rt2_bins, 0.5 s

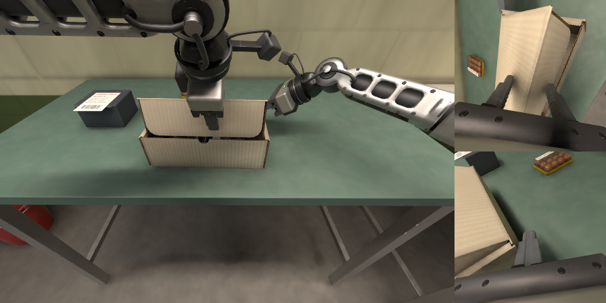R 610 -82 49, 35 73 -59, 90 -43 0, 0. L 451 25 136, 54 -2 -84, -84 3 -54, 59. Base. Head 0 41. Camera 124 0 311, 75 0 -66, 0 -100 0

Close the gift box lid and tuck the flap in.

0 128 128 128 128 128 128 255 123 128 120 128 124 128 120 128 128 128 128 128
